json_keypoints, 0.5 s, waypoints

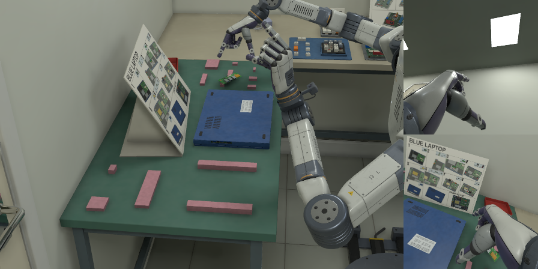R 605 -409 148, 2 40 -91, 100 1 2, 72, tips 15 -12 123, 15 106 124, 6 43 75, -10 40 66, -21 39 60. L 504 48 384, 80 -40 46, 35 -32 -88, 72, tips 15 12 123, 15 -106 124, 6 -43 74, -10 -40 66, -21 -39 60. Base. Camera 425 1385 929, 15 -84 -52, -99 -15 -4
{"right": {"points": [602.7, -457.6, 258.2, 559.2, -409.4, 147.3, 650.7, -408.8, 149.5], "thumb": [15.1, -12.3, 123.0], "index": [15.5, 105.5, 123.8], "middle": [5.7, 43.1, 74.8], "ring": [-10.1, 40.5, 66.4], "little": [-21.1, 38.9, 59.9]}, "left": {"points": [408.3, 96.0, 329.6, 519.6, 33.5, 343.9, 487.9, 62.8, 424.8], "thumb": [15.1, 12.3, 123.0], "index": [15.5, -105.5, 123.8], "middle": [6.0, -43.3, 74.4], "ring": [-9.9, -40.2, 66.2], "little": [-21.4, -39.3, 59.9]}, "base": [0.0, 0.0, 0.000]}

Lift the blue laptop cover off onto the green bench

{"right": {"points": [602.6, -457.5, 258.0, 559.2, -409.3, 147.2, 650.5, -408.7, 149.3], "thumb": [14.9, -12.0, 123.1], "index": [15.4, 105.6, 124.0], "middle": [6.0, 43.4, 75.3], "ring": [-10.1, 40.2, 67.0], "little": [-20.8, 38.9, 59.8]}, "left": {"points": [481.8, 69.6, 332.8, 552.4, -29.0, 290.5, 549.9, -27.4, 382.2], "thumb": [15.0, 12.0, 123.1], "index": [15.7, -105.6, 124.2], "middle": [5.7, -44.0, 74.6], "ring": [-10.1, -40.3, 66.0], "little": [-21.2, -39.3, 59.8]}, "base": [0.0, -0.2, 0.000]}
